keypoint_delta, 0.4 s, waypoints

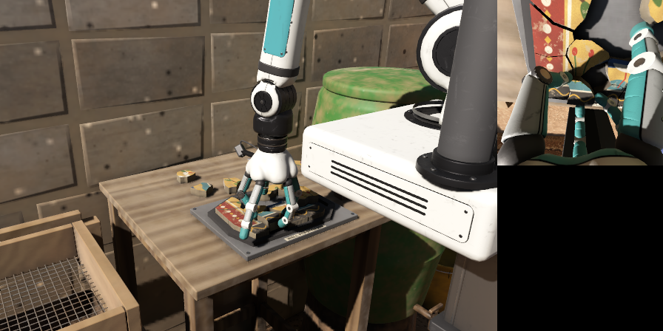R 50 440 820, 0 100 0, 98 0 -22, 53, tips 0 -34 147, 101 -33 138, 20 28 147, -21 28 147, -101 -33 138. Base. Camera 488, 0 37 93, 100 -1 0

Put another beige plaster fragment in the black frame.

R500498500495500503503500498t500497500i500500500m501501500r500501500l499500500 B501500500
